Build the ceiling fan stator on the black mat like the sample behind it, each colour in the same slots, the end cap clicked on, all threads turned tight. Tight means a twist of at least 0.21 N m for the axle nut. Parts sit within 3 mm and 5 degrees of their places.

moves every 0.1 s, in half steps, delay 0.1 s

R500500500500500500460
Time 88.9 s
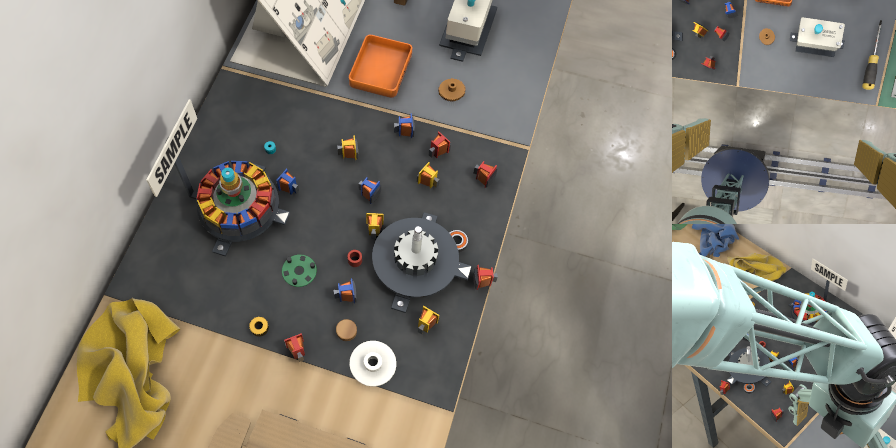C563 R592700458500600500533500594176e663547394

R495500496500500500460
R488500491500500500460
R476500480500500500460
R460500467500500500460
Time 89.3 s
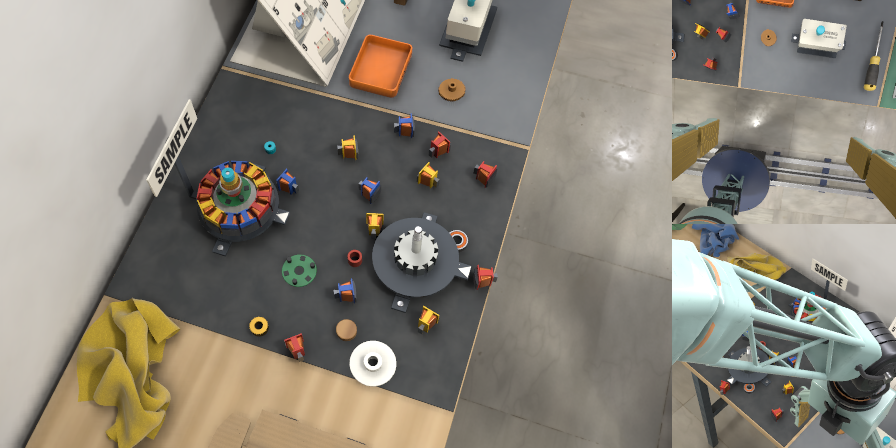C563 R591700457500600500533500594153e663547393

R444500452500500500460
R431500440500500500460
R423500435500500500460
R420500431499500502460
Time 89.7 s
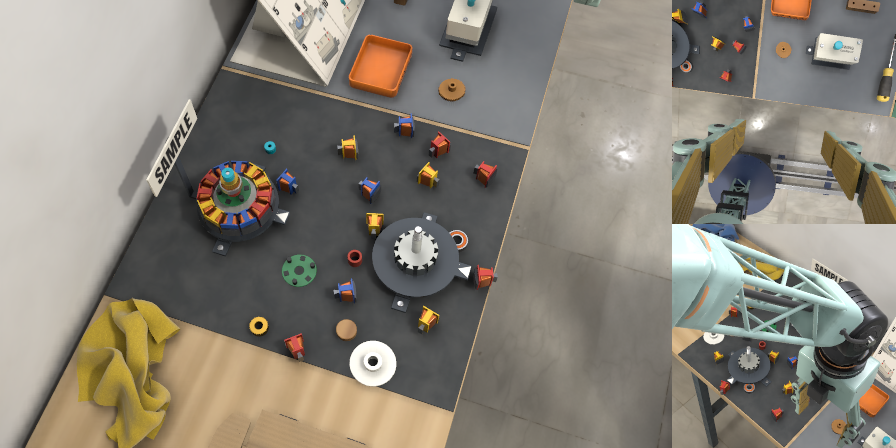C563 R578700446501600501534499594096e657548389

R422502432499500502460
R423500433497500503462
R419502433
R421506434
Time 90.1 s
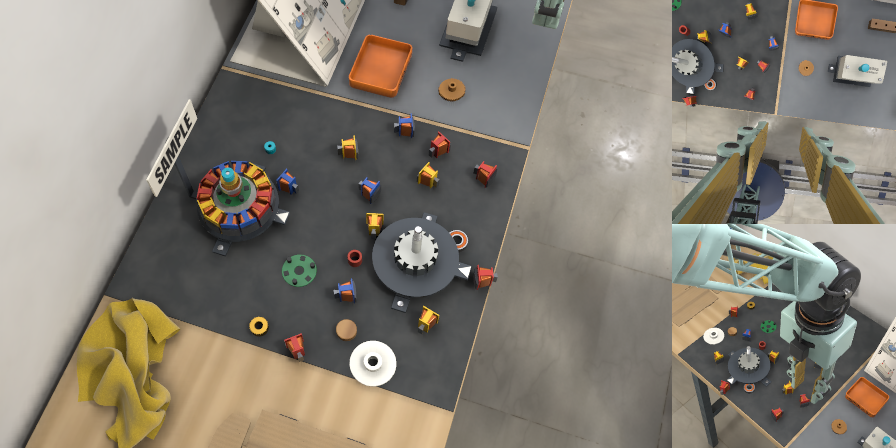C563 R563700433501600501534499594045e648551383

R420516431
R420530431
R420548431
R421564434
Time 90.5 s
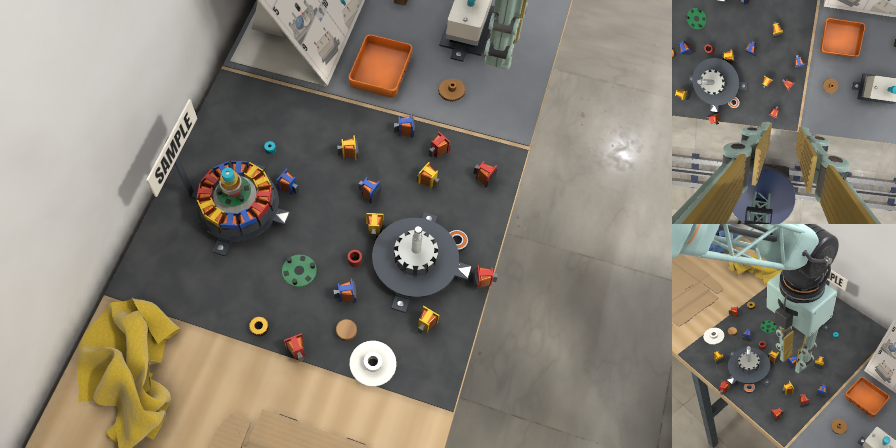C563 R544705416501600501534499594036e636556378

R421576434
R419584433
R422586432
R423586435
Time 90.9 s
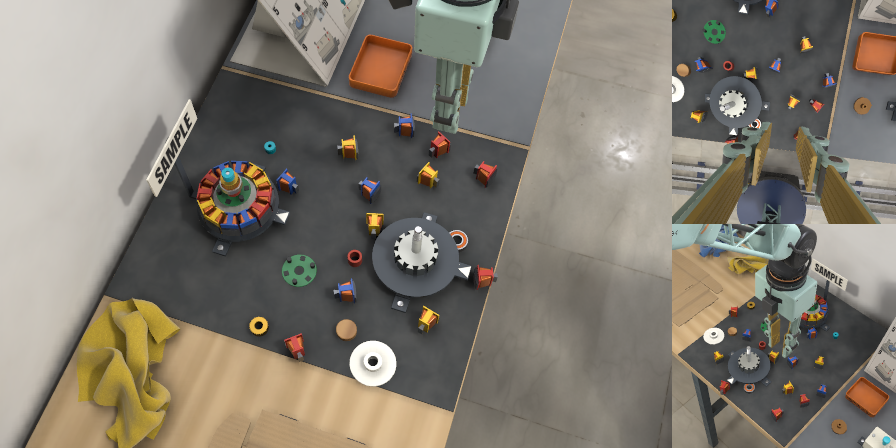C563 R527721401502600500534499594036e619567374

R431576440
R440564450
R457546463
R472532478
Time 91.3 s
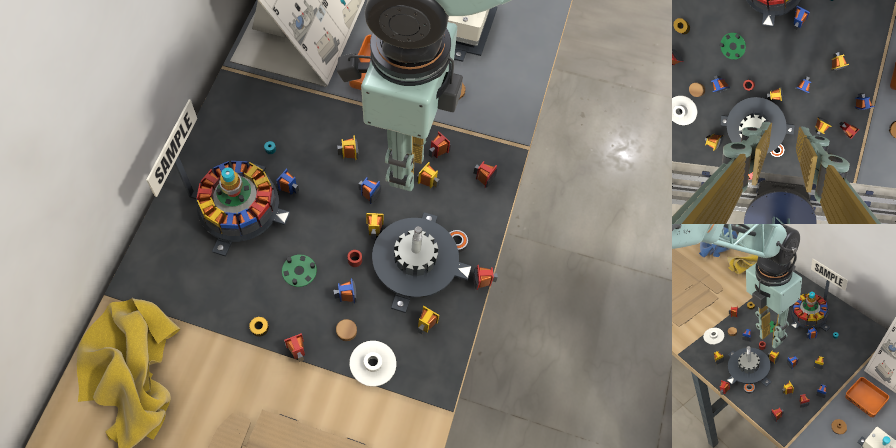C563 R513736389502600500534499594036e604579369

R487514490
R496506499
hold
hold
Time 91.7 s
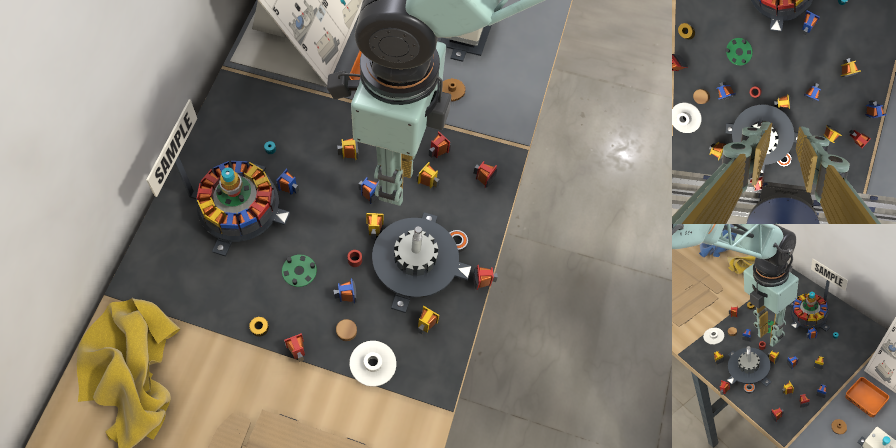C563 R510740387501600500534500594036e601583368

R500500500500498500500
R495508502500492500500
R488518504500486500500
R479536504500476500500
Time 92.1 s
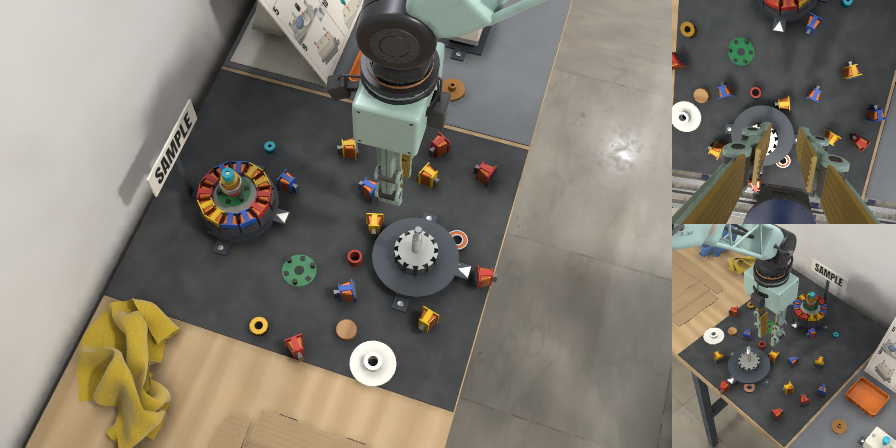C563 R509741387500600500530500595036e601583368

R473552504500470500500
R477570504501474503500
R486578503501484503500
R495572502501492503500
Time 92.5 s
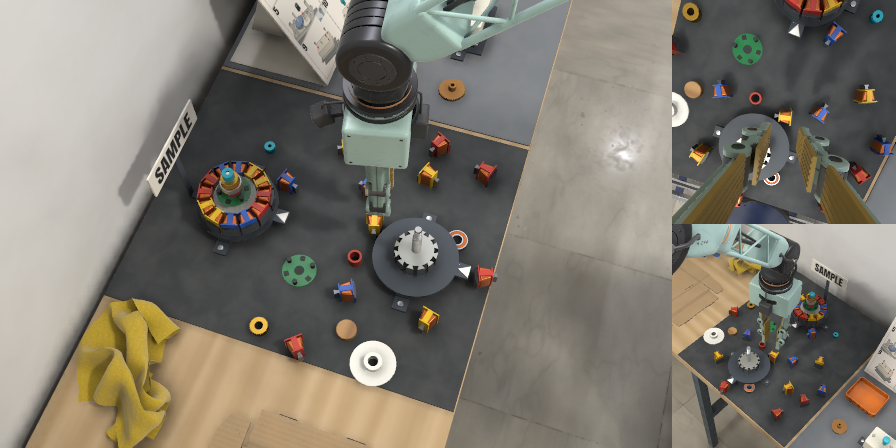C563 R505753388501600500511500599036e594591369

R497560501
R502540501
R503522499
R500510500
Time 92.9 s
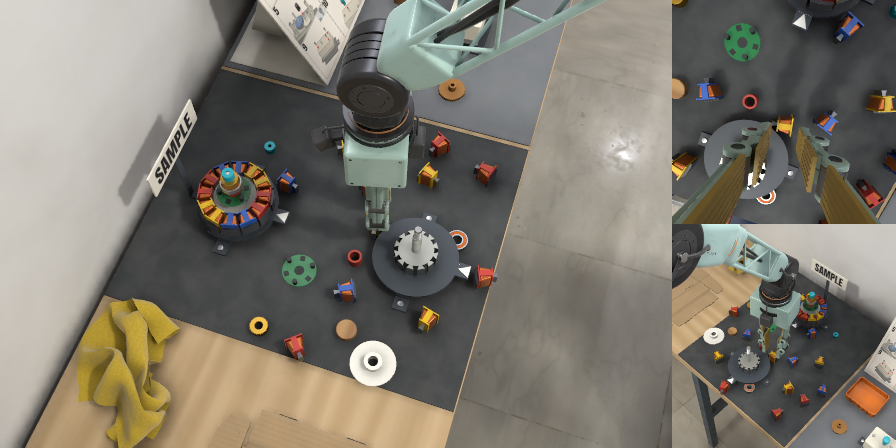C563 R504764388501600500509500600036e588599370

R500504500
hold
hold
R500508500
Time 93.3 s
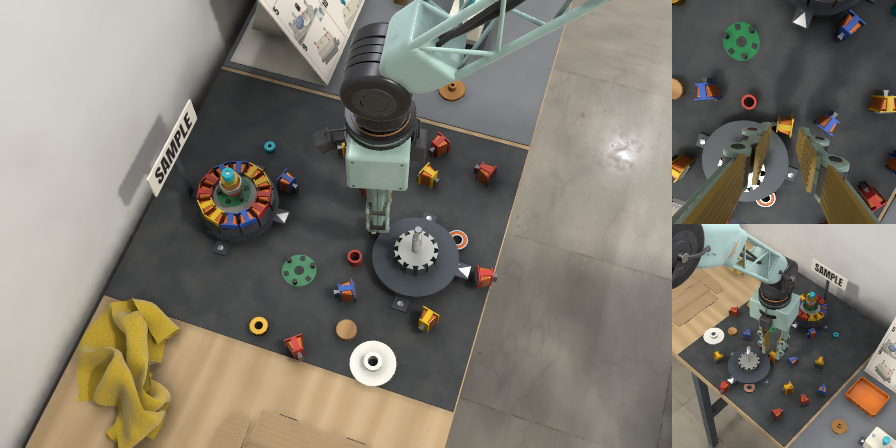C563 R504765388500600500509500600036e588599370

R502518501
R502524501500502500500
R500522500
R500516500
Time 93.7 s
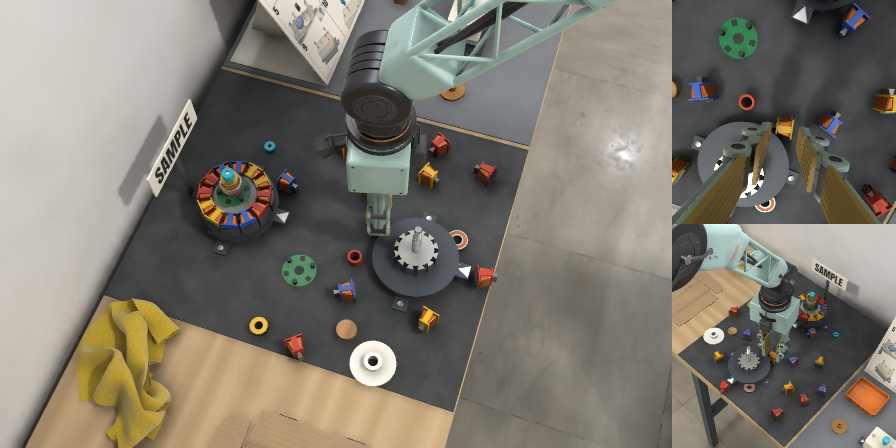C563 R504769388500600500510500599036e587601371

R500510500
hold
R501502498
hold
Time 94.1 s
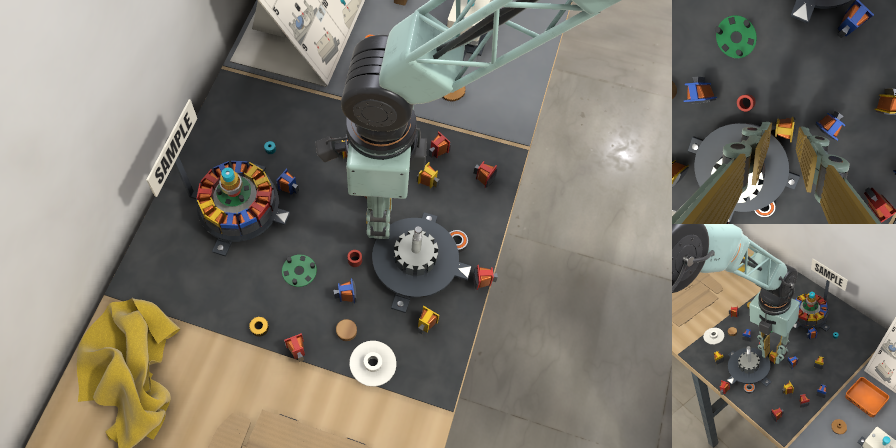C563 R504771388500600500510500599036e586602371

R500500500
R500500500500500500476
R500500500
hold
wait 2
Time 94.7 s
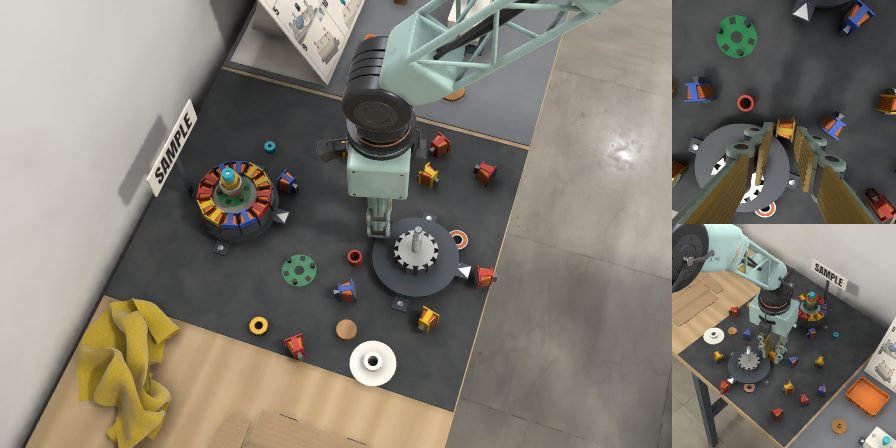C563 R504771388500600500510500599031e586602371

hold
hold
hold
R500490500
R500476500
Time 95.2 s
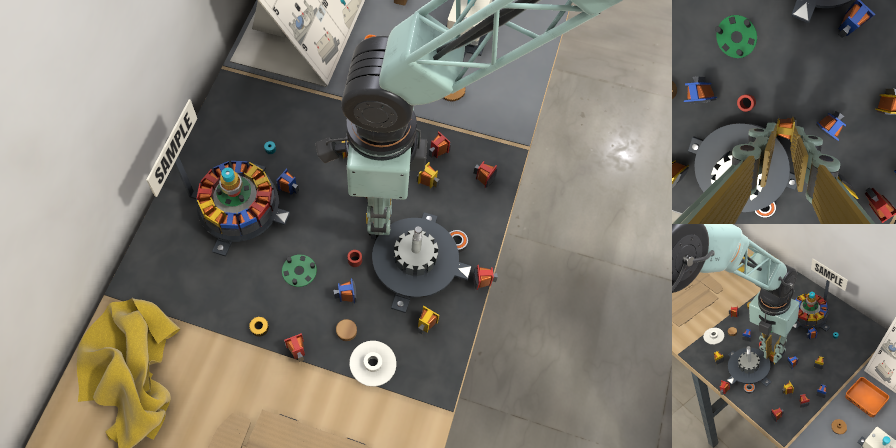C563 R504771388500600500510500599021e586602371

R501452498500494500500
R501436498500488500500
R501434492498472499500
R501450487499454497500
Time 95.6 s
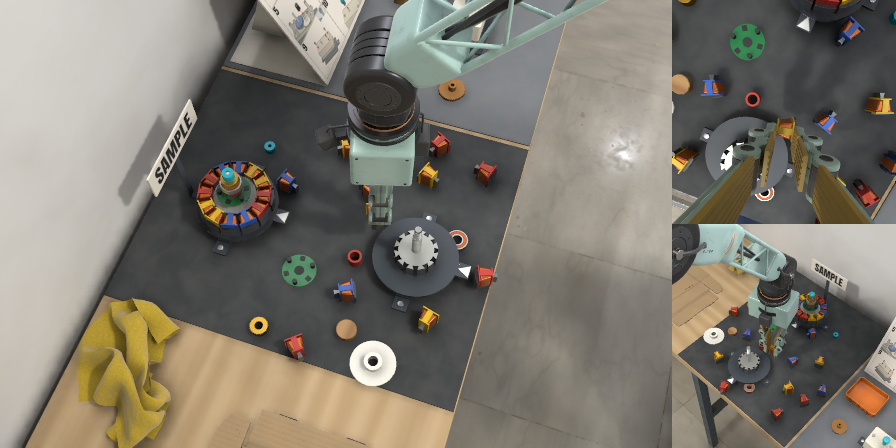C563 R505760387499600500503500600021e590597370

R501470481501436498500
R501488477501426498500
R501496475500420500500
R501500475500418500500
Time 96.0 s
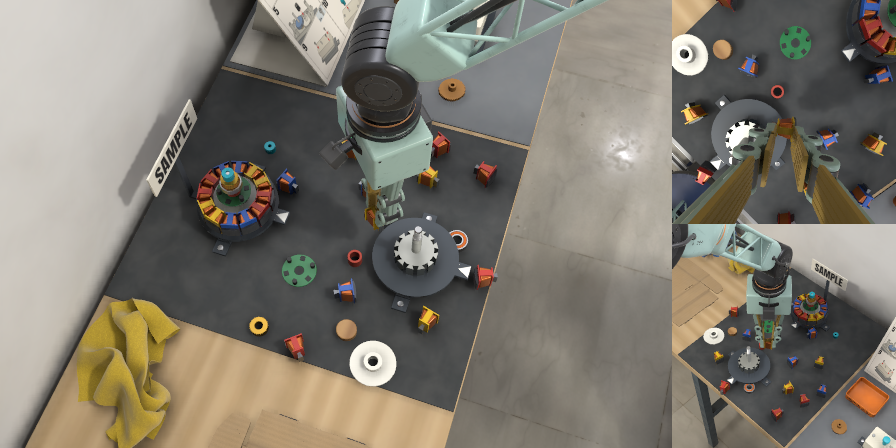C563 R505754383500600500455500589021e592592367

R503498475500418500500
R503500475500418500500
R503500475498420499500
R503500475498420499500
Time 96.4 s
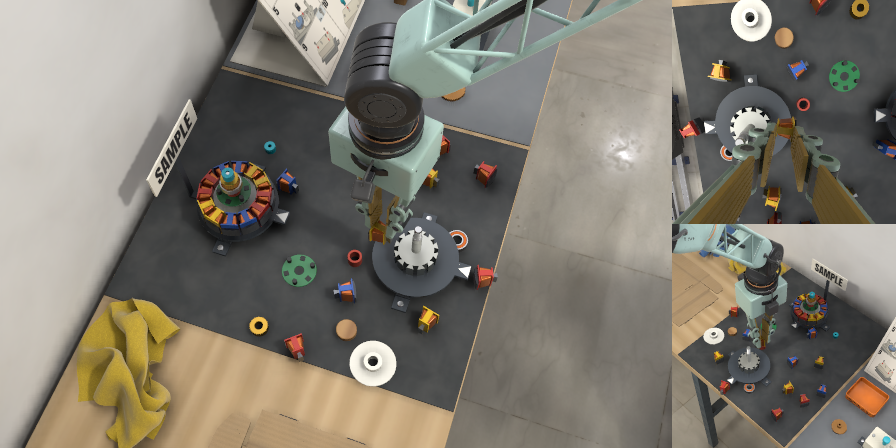C563 R506754378500600500411500545021e593591364

R503500477498418499500
R503500477500420500500
R502500479500426500500
R501500481500438500500
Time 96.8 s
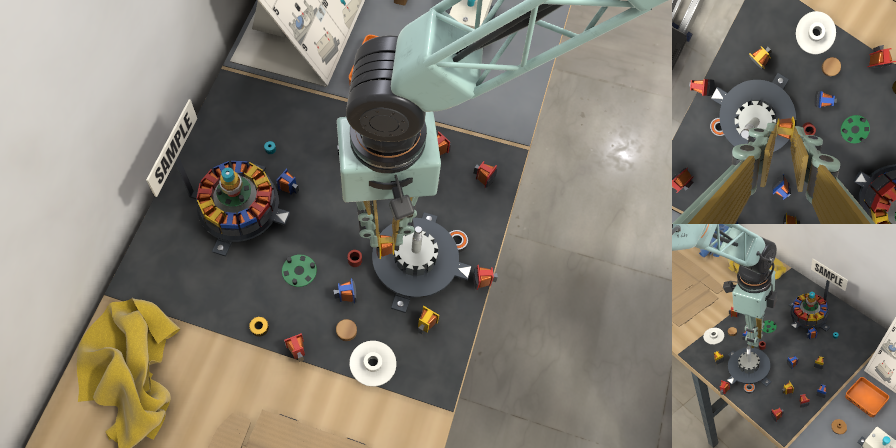C563 R506754373500600500400500494021e593591361

R501498486498456499500
R501500492498474499500
R501500496499488502500
R501500498499496502500
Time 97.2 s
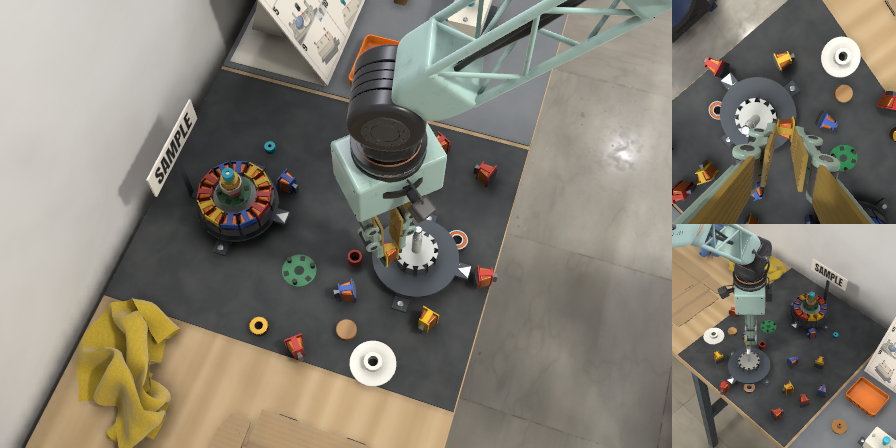C563 R506754370500600500409500458021e593590359

hold
hold
R499506502501500498500
R497512503
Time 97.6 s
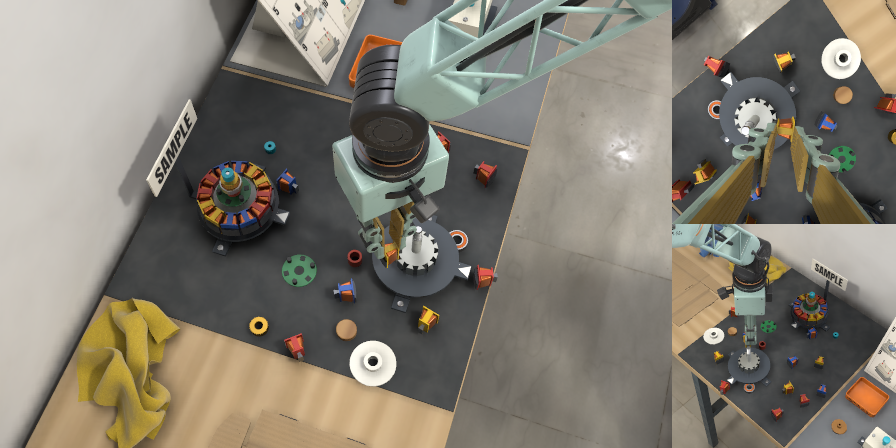C563 R506754370500600500409500458021e593590359

R497522501
R500524500
R500524500
R500524500
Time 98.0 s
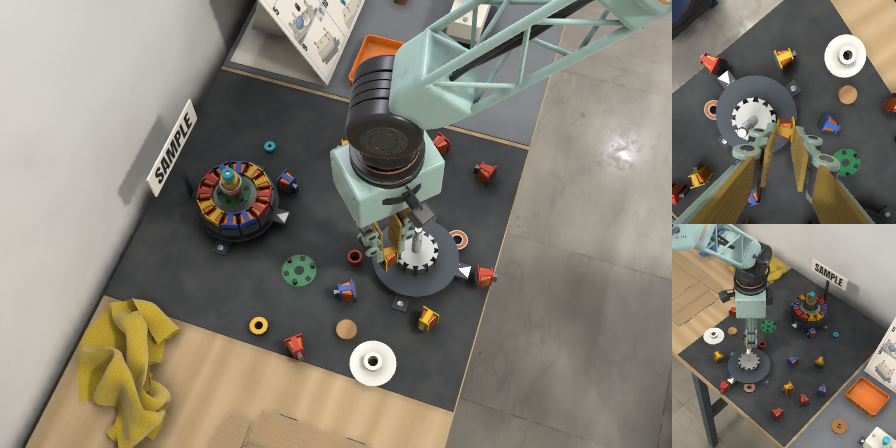C563 R506759370501600500410500457021e591593360

R500524500
R500524500
R500518500
R500512500
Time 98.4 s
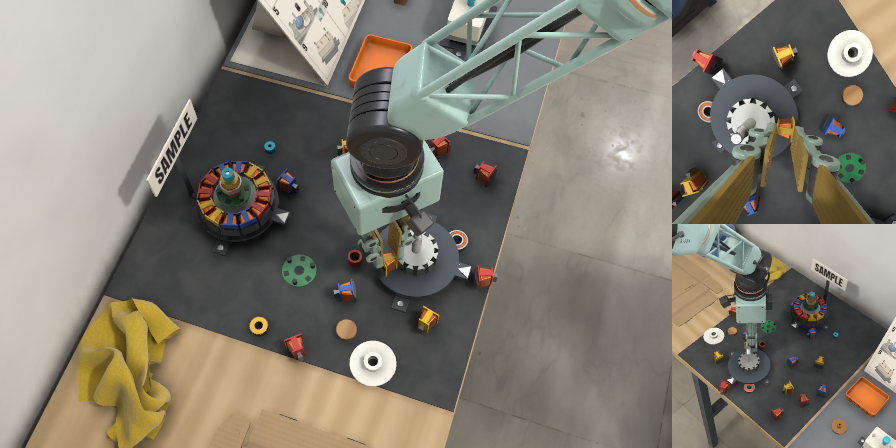C563 R506764370501600500410500457021e589596360

R500506500
R500504500
hold
hold
R500504500500498500510
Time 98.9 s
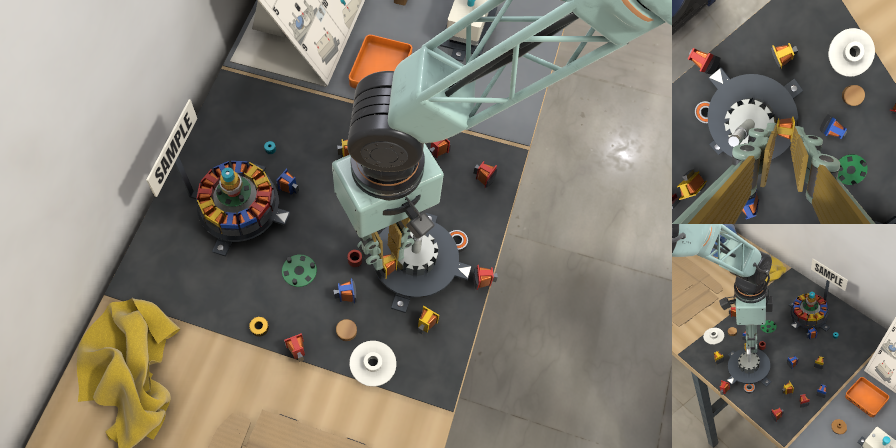C563 R506765370500600500410500457021e588597360

R500504500500498500508
hold
hold
hold
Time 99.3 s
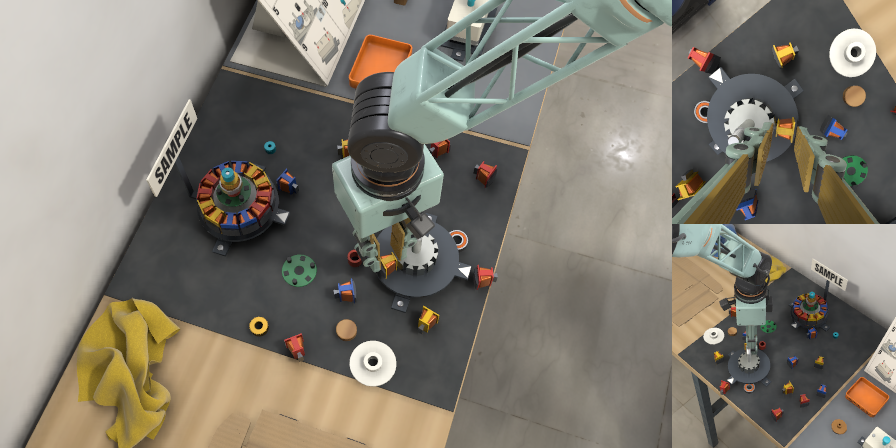C563 R506766370500600500410500457030e588597360

R500498500
hold
hold
hold
R500490500
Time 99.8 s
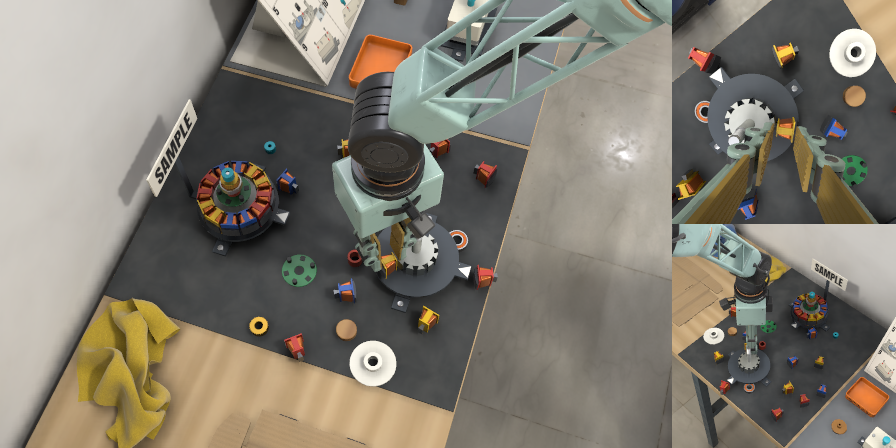C563 R506766370500600500410500457030e588597360

R500474500
R500450500
R500432500
R500428500
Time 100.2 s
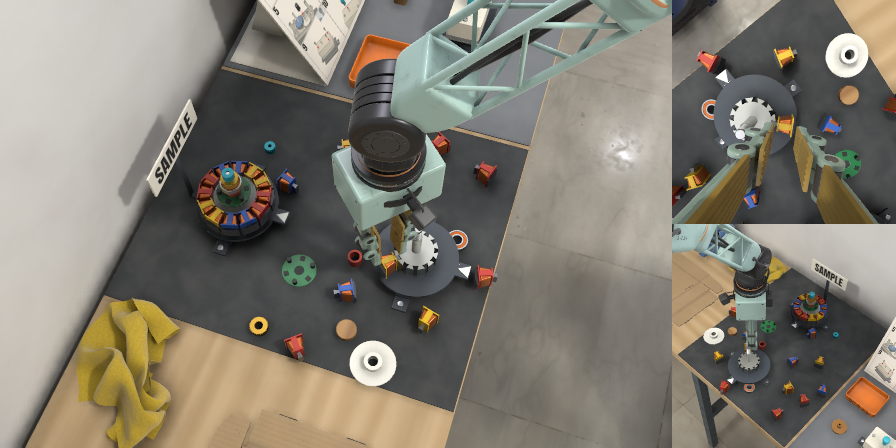C563 R506758370500600500410500457030e590593360

R503438499501502498500
R516462498501508498500
R536480495501514498500
R568494493498524499500
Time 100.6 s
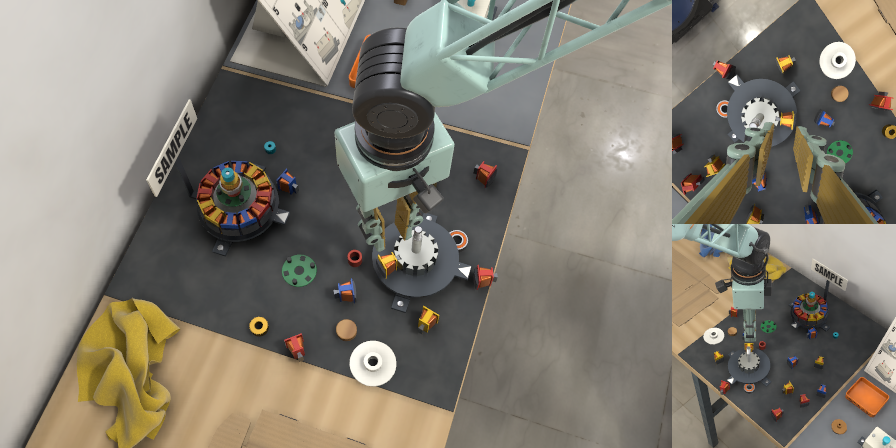C563 R509747370500600500408500460030e597586359

R592498490498534499500
R612502489500540500500
R617510488501542498500
R601530491500536496500
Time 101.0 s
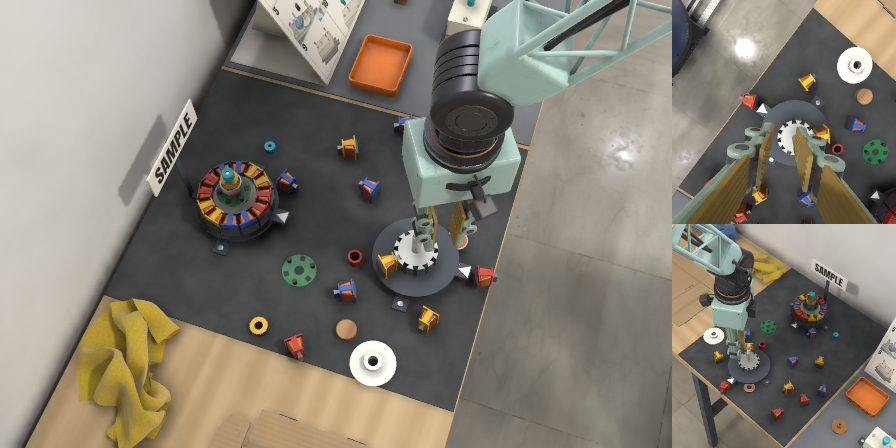C563 R529747368498600500401498485030e606575358

R576550494498528495500
R545570496498518495500
R520572497500508496500
R504558500
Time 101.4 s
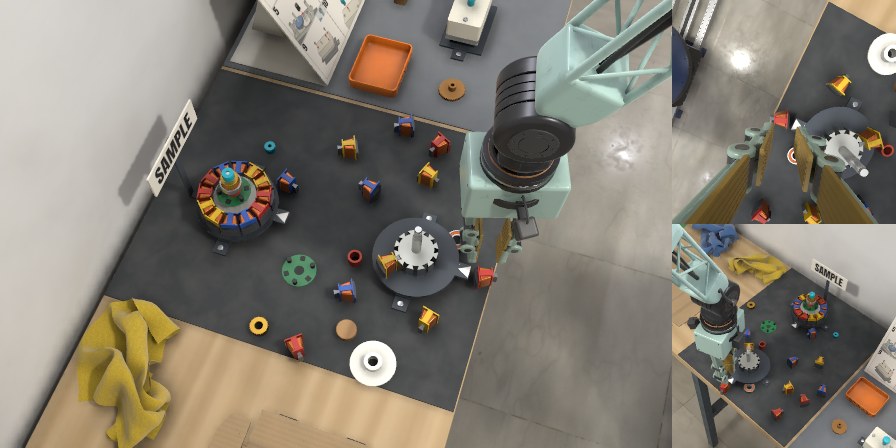C563 R543759367499600500400499504030e608573358

R500536500
R500514500
hold
hold
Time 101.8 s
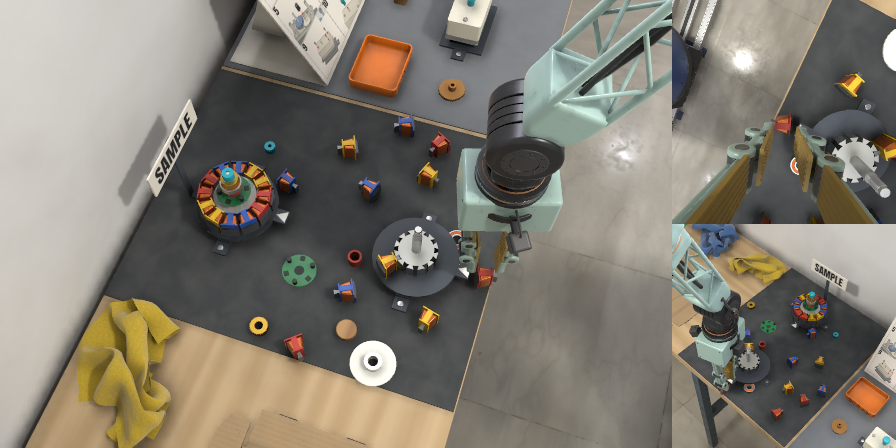C563 R543766367500600500400500504030e603579359

hold
R503504499500496500507
R504508500500492500500
R503514499500494500500
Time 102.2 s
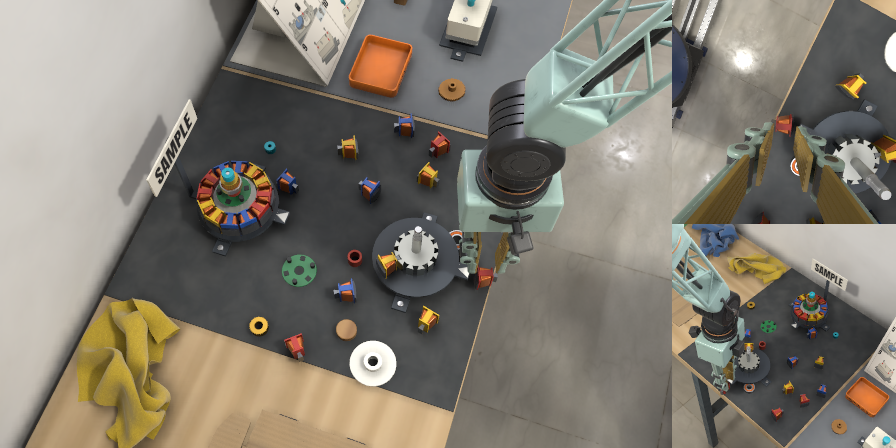C563 R544766367500600500400500502030e603579359

R503516499500496500500
R501518498
R500516500
R500512500
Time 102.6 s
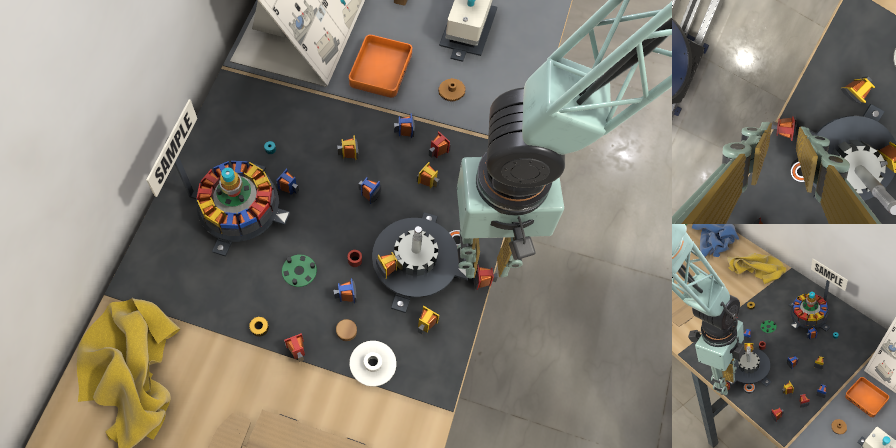C563 R544769366500600500400500499037e601581359

R500508500
R500504500
hold
hold
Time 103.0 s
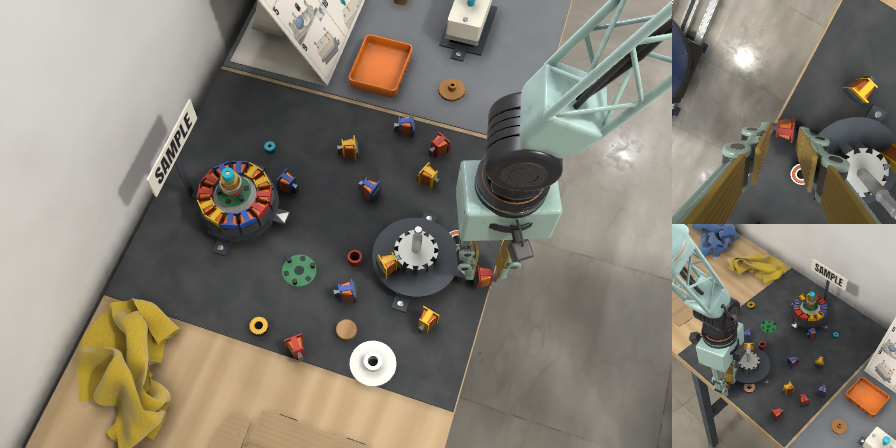C563 R544771366500600500400500499037e599582359

R500500500500500500476
hold
hold
hold
hold
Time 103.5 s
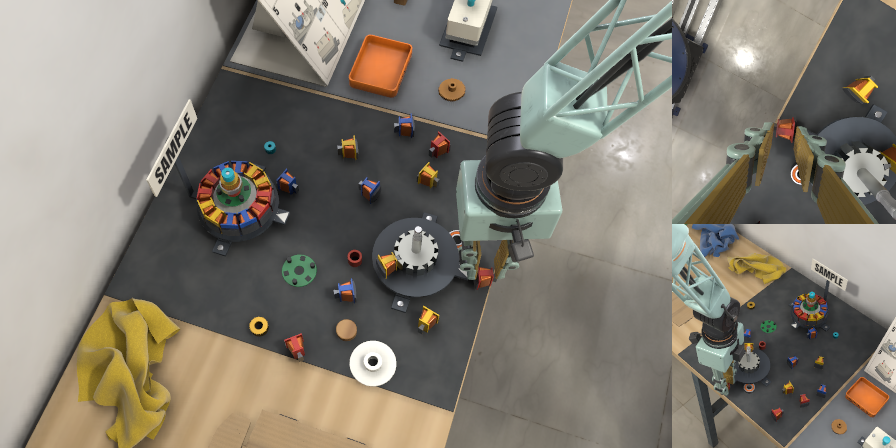C563 R544771366500600500400500499023e599582359

hold
hold
hold
R500488500
R500474500
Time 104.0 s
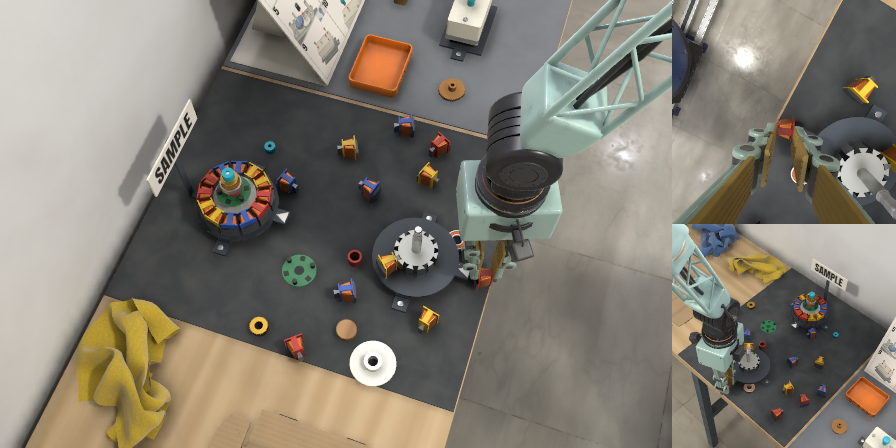C563 R544771366500600500400500499021e599582359

R502450501
R498428499
R493410501
R481404505
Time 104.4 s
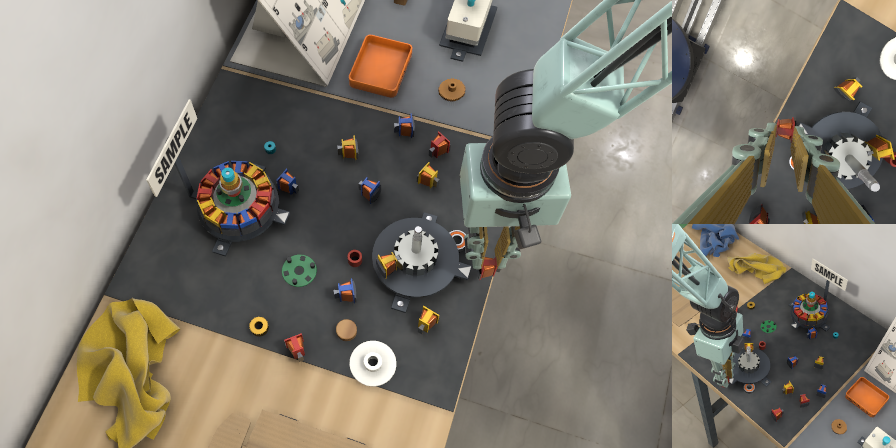C563 R544758366499600500400499499021e606576358

R454414514499502497500
R427430520499506497500
R398458528499508497500
R384478531500508500500
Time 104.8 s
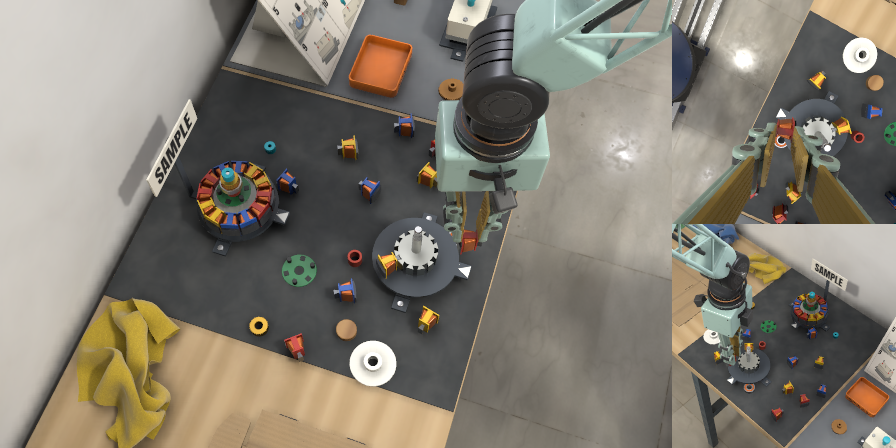C563 R533741370501600500400501502021e612569358

R386494532501506503500
R401504527502506505500
R427520520
R452538511502504505500
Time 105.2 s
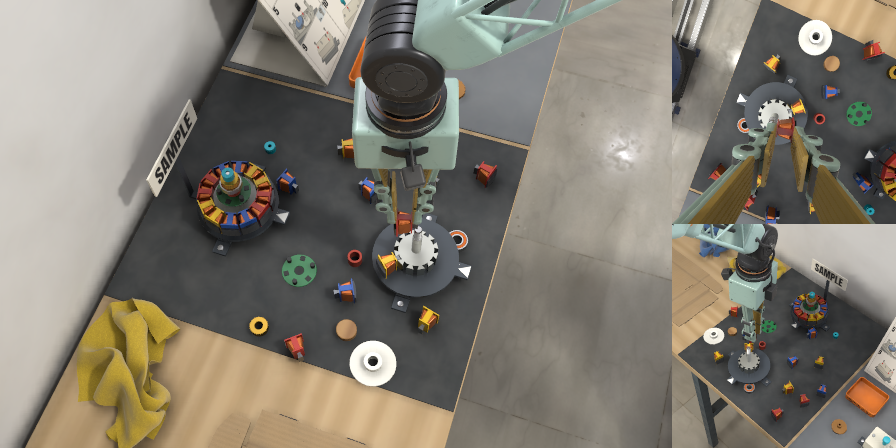C563 R511740375502600499400502507021e601581361

R476556506
R493564501500500504500
R500554500
R500534500
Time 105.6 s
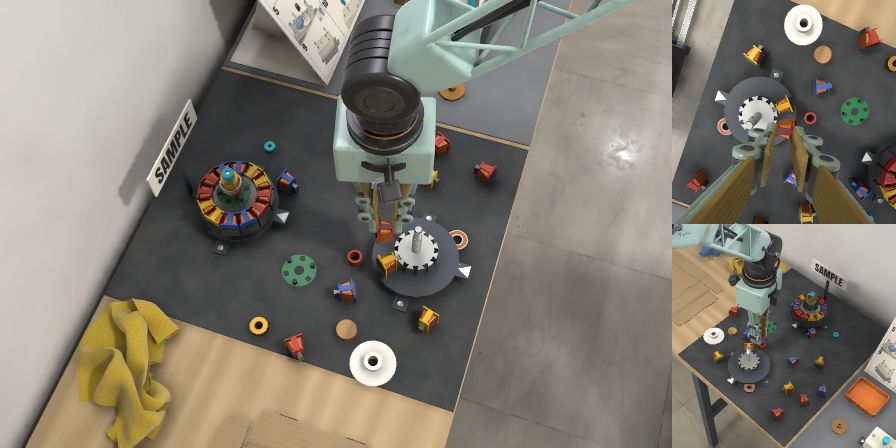C563 R506751377501600500400501508021e594589363

R500516500
hold
hold
hold
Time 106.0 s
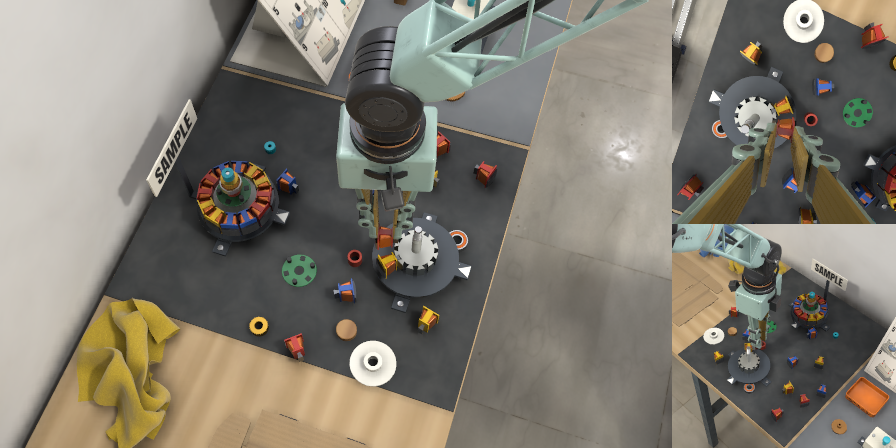C563 R506754377500600500400500508021e593591363

R501506498
R501512498
R498518499
R500522500
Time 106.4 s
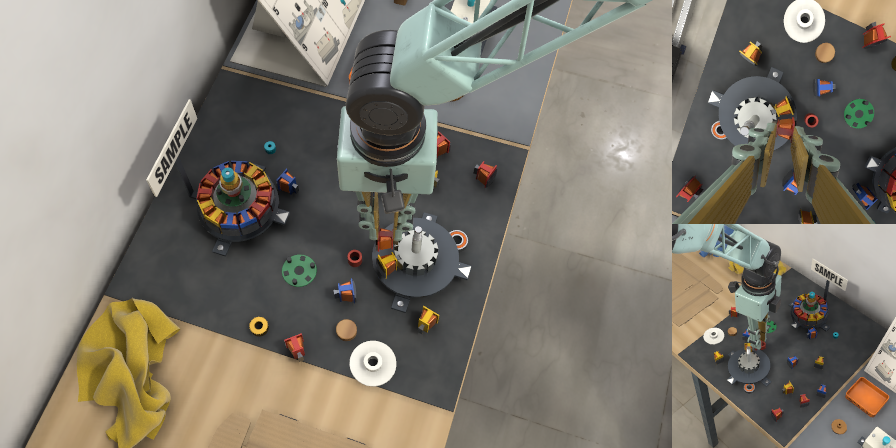C563 R506756376500600500400500508021e592592363

R500526500
R500526500
R500524500
R500522500
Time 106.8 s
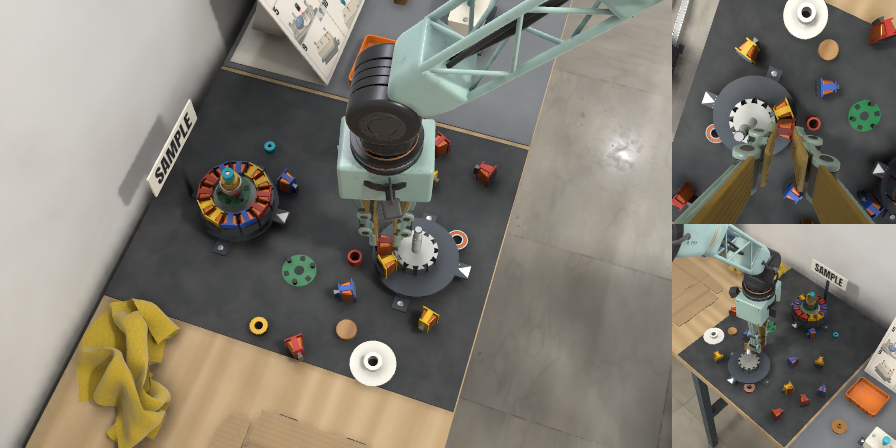C563 R506762376500600500400501508021e590595363

R500518500
R500514500
R500508500
R500504500
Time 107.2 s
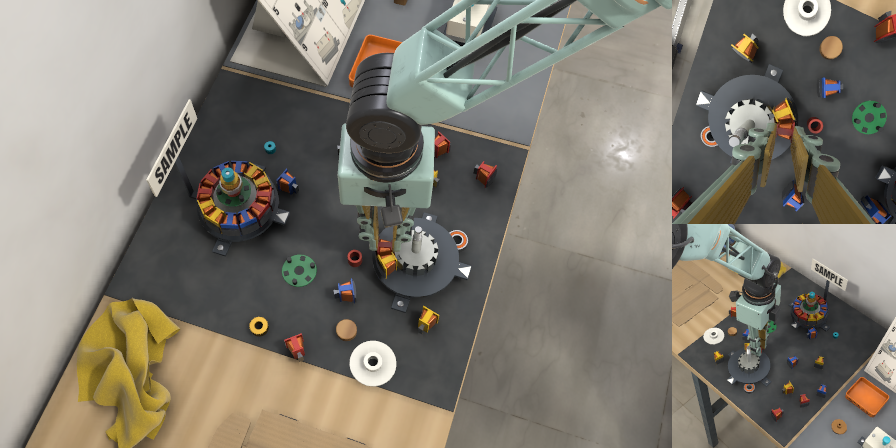C563 R506765376500600500400500508021e588597364

hold
hold
R500502500500500500510
R500502500500500500508
hold
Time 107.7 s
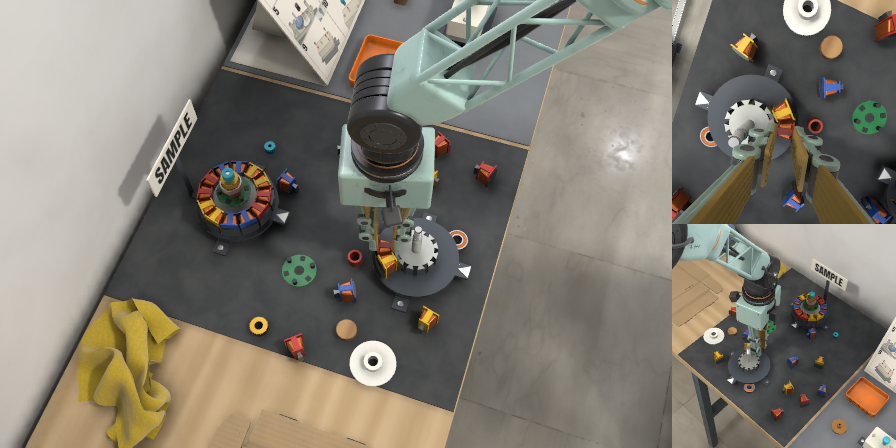C563 R506766376500600500400500508021e588597364

hold
hold
hold
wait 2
R500490500
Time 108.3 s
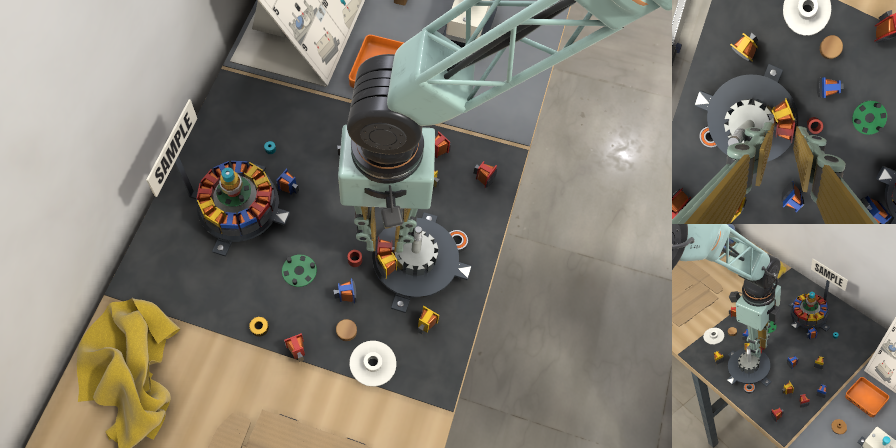C563 R506766376500600500400500508030e588597364

R500476500
R500458500
R500452500
R497464497500504500500
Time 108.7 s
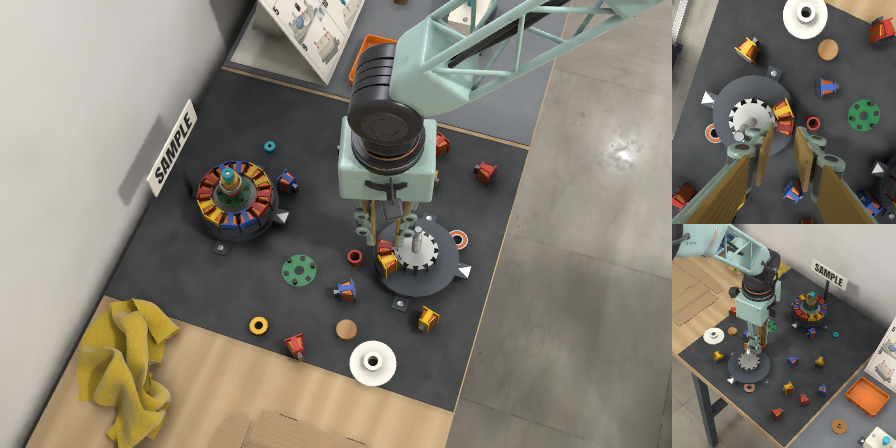C563 R506759376500600500400500508030e590594363

R491484490500508500500
R477496471501522498500
R459498451501540498500
R442500434500554500500
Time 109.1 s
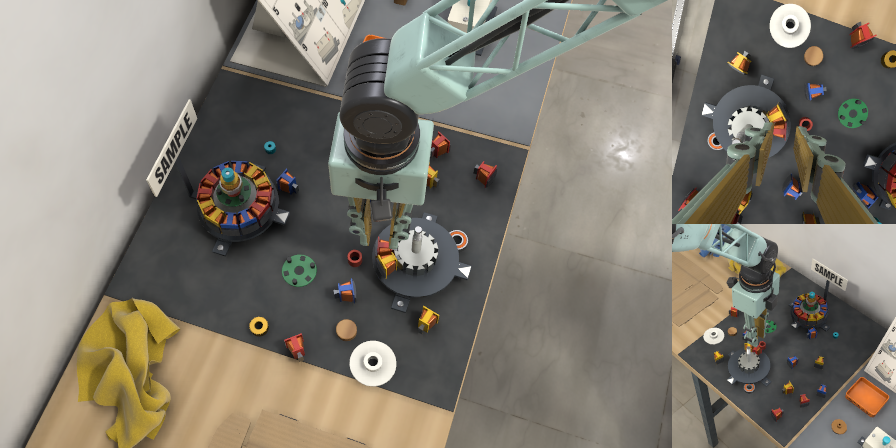C563 R503756372500600500402500520030e591593361

R433502424500564500500
R429504418500568500500
R428508415499570502500
R429518418499568504500
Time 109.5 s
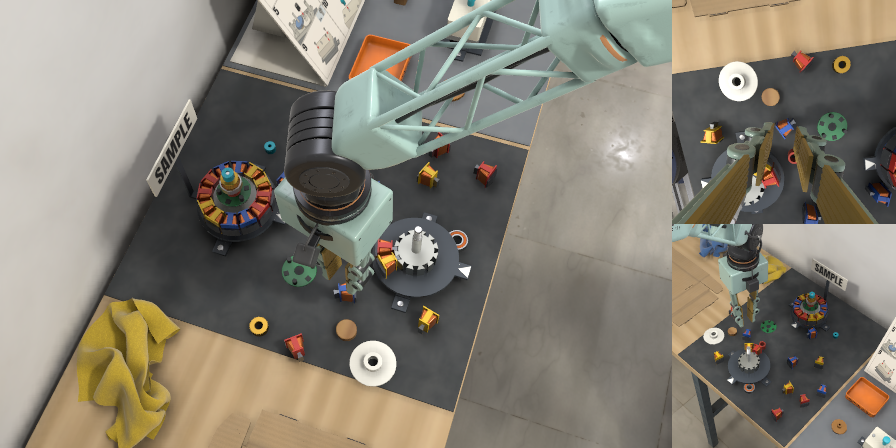C563 R489756355501600500423501564030e584601352

R432536421499566504500
R441546433499556504500
R460542454499538504500
R477524476499520504500
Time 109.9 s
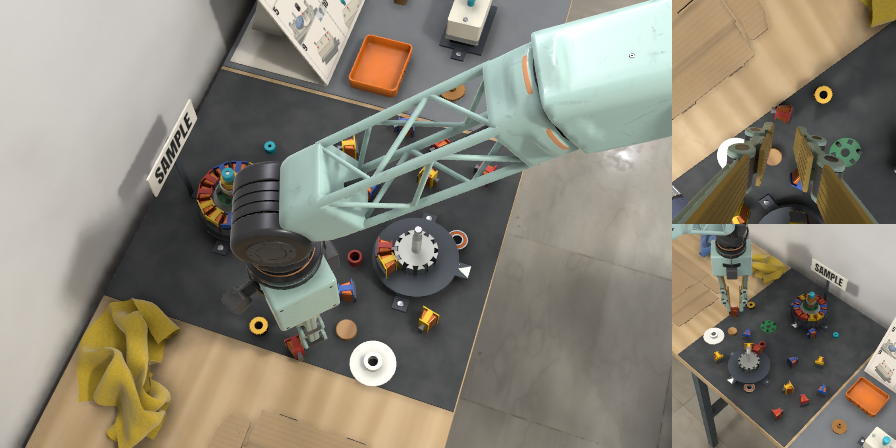C563 R475763340502600501459500591030e575615342

R490510492499508504500
hold
hold
hold
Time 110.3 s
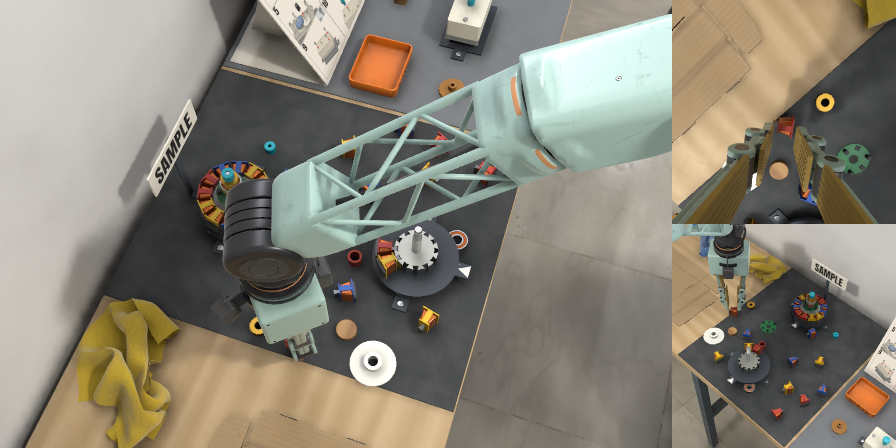C563 R473765338501600500464500593030e573619340

R501506503499500502507
R501510503499502502500
R501514503
R502516501500502500500
